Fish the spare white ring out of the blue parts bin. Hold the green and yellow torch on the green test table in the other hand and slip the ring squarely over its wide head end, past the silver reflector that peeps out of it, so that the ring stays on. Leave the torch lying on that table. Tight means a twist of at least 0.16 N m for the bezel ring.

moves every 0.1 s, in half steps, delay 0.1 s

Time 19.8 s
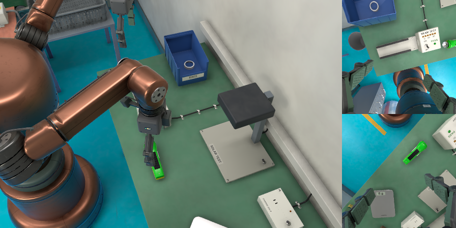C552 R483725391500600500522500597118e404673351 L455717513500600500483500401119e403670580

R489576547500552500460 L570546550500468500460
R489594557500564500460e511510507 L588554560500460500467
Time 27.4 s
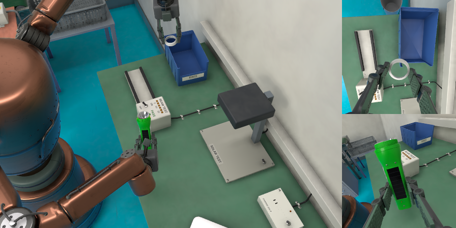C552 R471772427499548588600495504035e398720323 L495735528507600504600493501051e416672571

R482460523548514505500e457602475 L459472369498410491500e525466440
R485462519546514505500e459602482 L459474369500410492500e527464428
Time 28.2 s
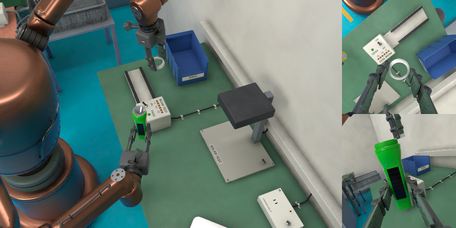C552 R467762432510508599599500490035e386747318 L482726484508599513547484587051e423658546

L459474369500412490500
L459474369500412492500
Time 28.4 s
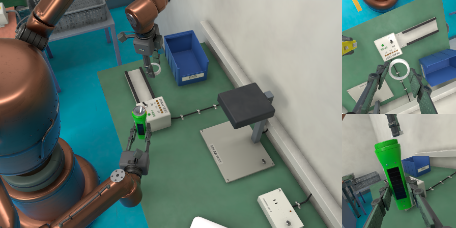C552 R467762432510507599599500490035e386748318 L479724473508598516524483596051e424655537

L459476369500412492500
L461478369500416492500
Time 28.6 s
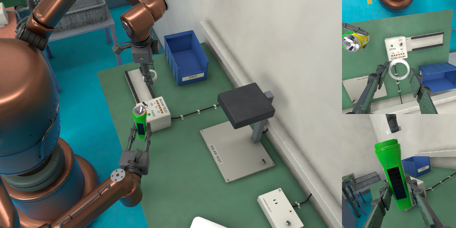C552 R467762432510507599599500490035e386748318 L476722463506598517500483598051e425654527

L461484369500424492500
L463494378499442494500e490498387
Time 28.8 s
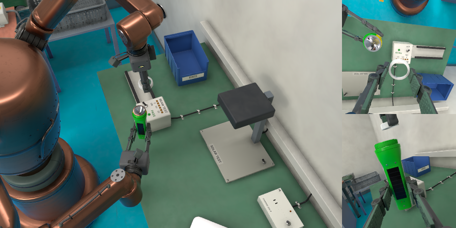C552 R467762432510507599599500490035e386748318 L473720452504598519477482596051e425653517

L466504391499460496500
L473510415499478498500
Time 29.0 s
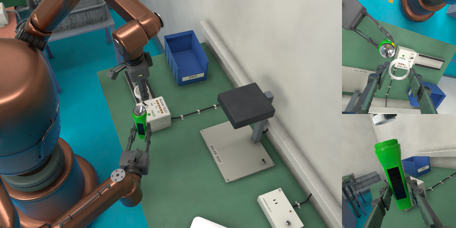C552 R467762432510507599599500490035e386748318 L470720442502598520461483590051e425653507

L481512440
L490508465
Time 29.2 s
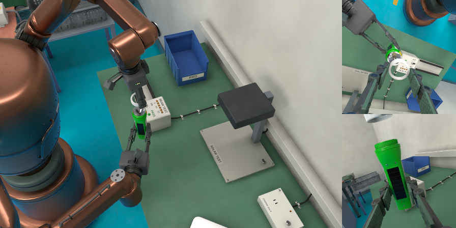C552 R467762432510507599599500490035e386748318 L468721435502598520456483588051e424653500

L494504484498498500500
hold
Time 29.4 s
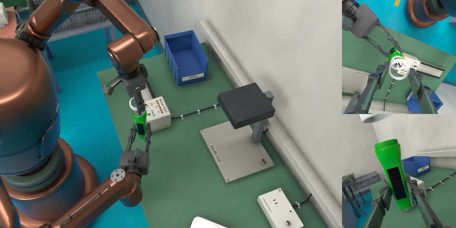C552 R467762432510508599599500490035e386748318 L467721432502598519455483588051e424654497

hold
hold
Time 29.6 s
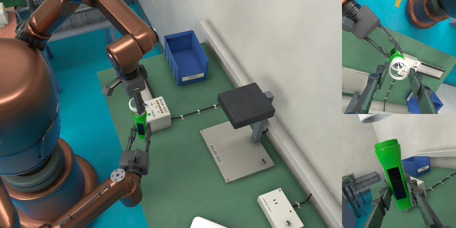C552 R467762432510508599599500490035e386748318 L467721432502598519454484588051e424654496

hold
L500504500501484496500
L502510500500464492500
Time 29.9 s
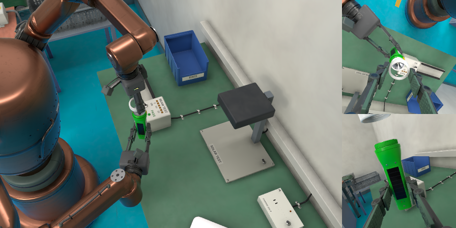C552 R467762432510508599599500490035e386748318 L467721432502598519454484588051e424654496

L502518500499440487500e504504499
L501522502497422485500e504504501
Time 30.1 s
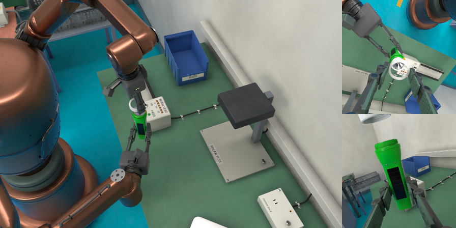C552 R467762432510508599599500490035e386748318 L467722432502598519448485584051e424654496

L501526502498412483500e504504499
L501524502498410483500e508508500
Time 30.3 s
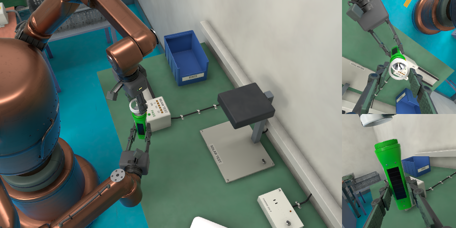C552 R467762432510508599599500490035e386748318 L467724432502598519432487572051e424654496

L500522500499418485500e506506499
L500520500499432487500e504504499
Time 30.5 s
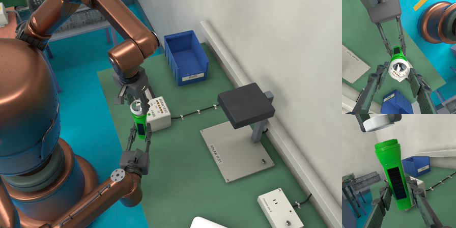C552 R467762432510508599599500490035e386748318 L467726432502598519416491553051e424654496

L502520500500454492500
L500522500499476496500
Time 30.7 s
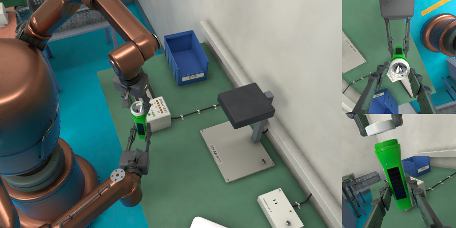C552 R467762432510508599599500490035e386748318 L467728432502598519406495534051e425655496

L500520502
L500516502
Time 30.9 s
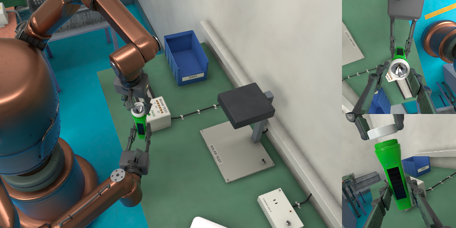C552 R467762432510508599599500490035e386748318 L467729432501598519404496526051e425655496

L501510504500504500500
L501506506500510502500
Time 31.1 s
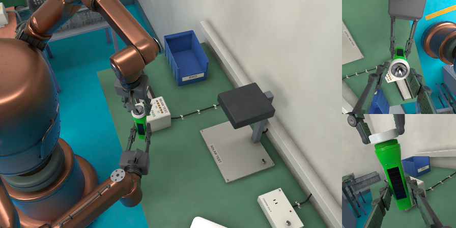C552 R467762432510508599599500490035e386748318 L467731432501598519403497524051e425655496

L500504508499522504500
L500502508496536507500
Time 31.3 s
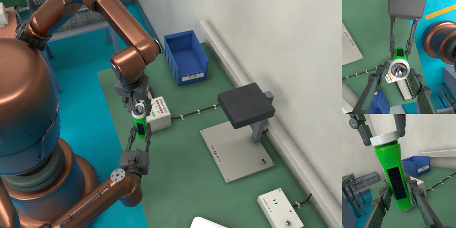C552 R467762432510508599599500490035e386748318 L468732432502598519403496526051e426656496

L499502506494550509500
L499502504493562511500
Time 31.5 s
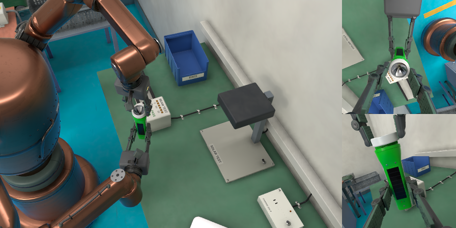C552 R467762432510508599599500490035e386748318 L468732433501598518406495533051e426656498

L499502504493570511500
L500502502493574511500
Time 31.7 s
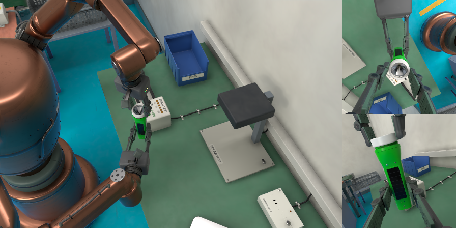C552 R467762432510508599599500490035e386747318 L468732433501599516413493548051e428657500

L500500502493574511500
L500498502495574511500
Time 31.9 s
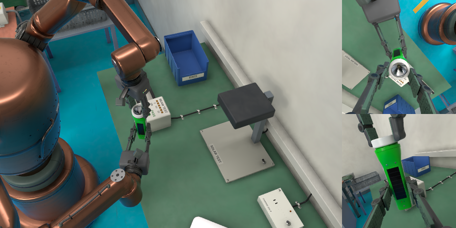C552 R467762432510508599599500490035e386748318 L467732433501599515421492561051e429658503

L500500502496574509500
L500500500494574509500
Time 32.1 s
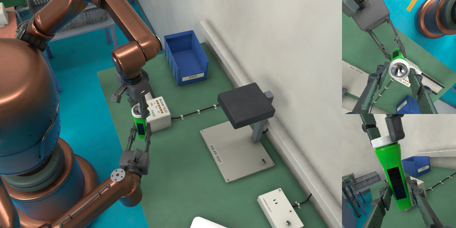C552 R467762432510508599599500490035e386748318 L468732434501599512440491579051e431659505

L500500502492574508500e513512524
L500500502492574508500
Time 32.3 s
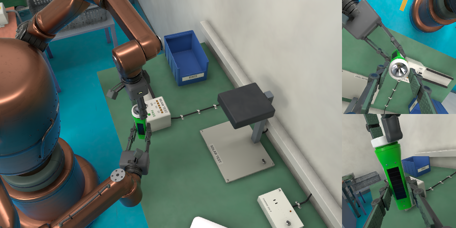C552 R467762432510508599599500490035e386748318 L468732434501599511457491590051e432661506

L500498502490574506500
L500500502488574505500
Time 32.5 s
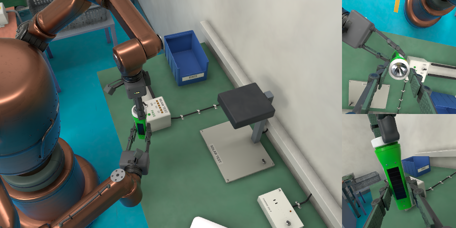C552 R467762432510508599599500490035e386748318 L468732434501600508477492597051e433662508

L500500502489574504500
L500500502489574504500
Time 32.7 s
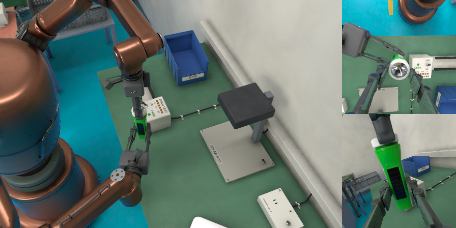C552 R467762432510508599599500490035e386748318 L468733434501600505498495600051e434663511

L498502501491568502500
L500504500496560501500
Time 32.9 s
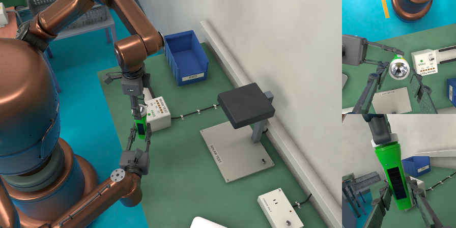C552 R467762432510508599599500490035e386748318 L468733434500600502518498598051e436665514

L500508500498554501500
L500508500500554500500
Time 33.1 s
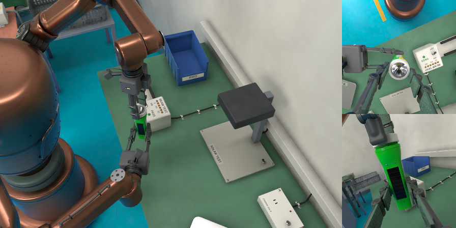C552 R467762432510508599599500490035e386748318 L468733434500600500535500593051e437666515

R498500500500500500500 L500506500502566500500e508514500
L498504500502582500500
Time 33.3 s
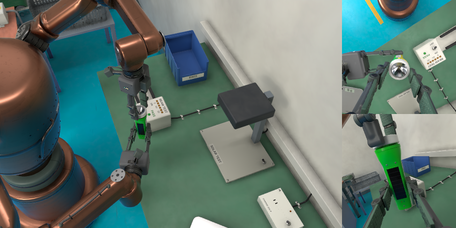C552 R467762432510508599599500490035e386748318 L468733434500600499549501587051e438668516

L498504500500602500500
L500504500500616500500
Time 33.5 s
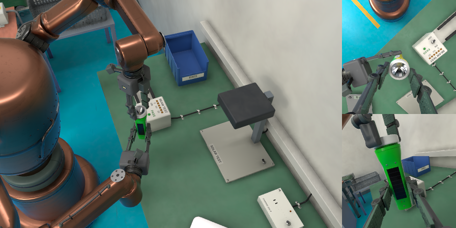C552 R467762432510508599599500490035e386748318 L468734434500600500566500575051e438669516

L500504502500626500500e513522505
L500504502500630500500
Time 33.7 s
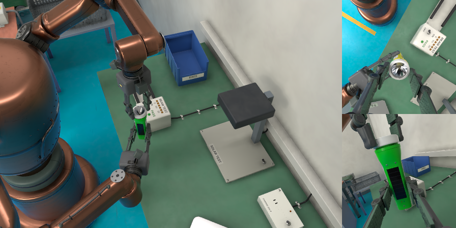C552 R467762432510508599599500490035e386748318 L468734433500600500585500552051e440671516

L500504502500632500500e508512502
L500504502500632500500
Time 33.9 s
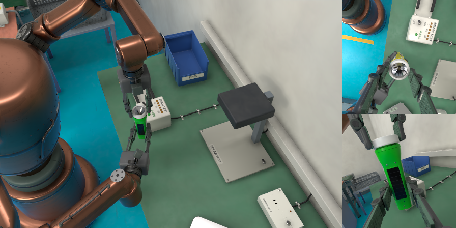C552 R467762432510508599599500490035e386748318 L467734433500600500598500519051e441672516

L500504502500632500500
L499504504500632500500
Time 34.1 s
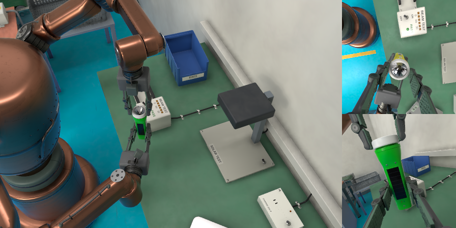C552 R467762432510508599599501490035e386748318 L467734433500600499598500482051e441673517

L500504502500632500500e514526501
L500504502500632500500
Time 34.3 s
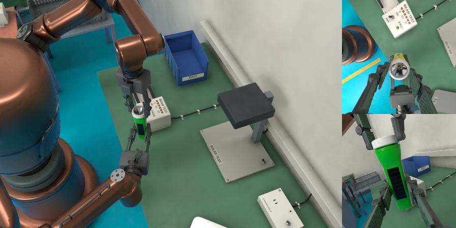C552 R467762432510508599599501490035e386748318 L467734433500600499590500456051e442675517

L500504502500632500500
L500504502502632500500e510522500
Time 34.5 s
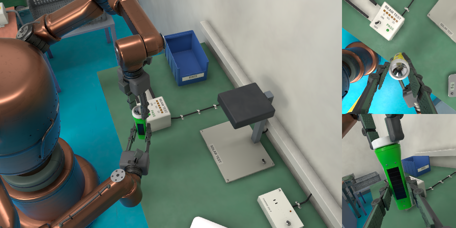C552 R467762432510508599599501490035e386748318 L467734434500600499562500421051e443677517

L501504502502632500500
L501504502502630500500
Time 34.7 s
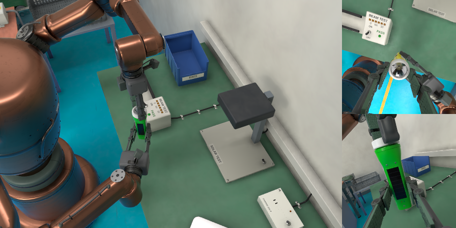C552 R467762432510507599599501490035e386748318 L467734434500600499529499404051e444679517

L501504502500616500500
L501504502500594500500
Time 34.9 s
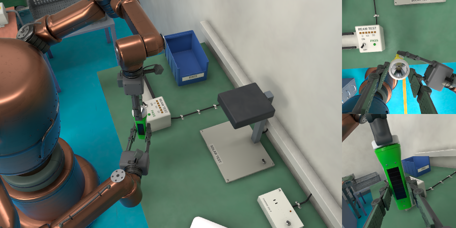C552 R467762432510507599599501490035e386748318 L467734434499600499493499400051e445681517

L501504502502562499500
L500504502
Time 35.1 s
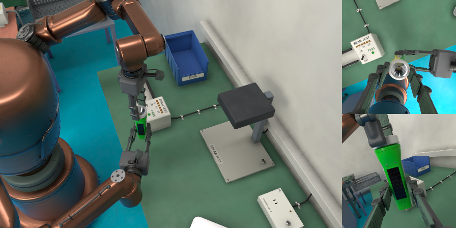C552 R467762432510507599599501489035e386748318 L467734434499600499470499405051e446682517

hold
hold
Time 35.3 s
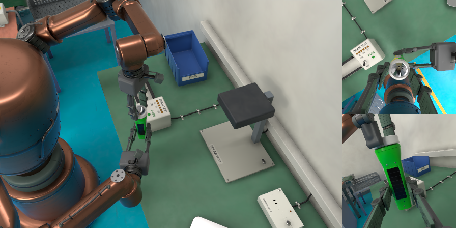C552 R467762432510507599599501489035e386748318 L467734434499600499454499411051e446683517

hold
hold
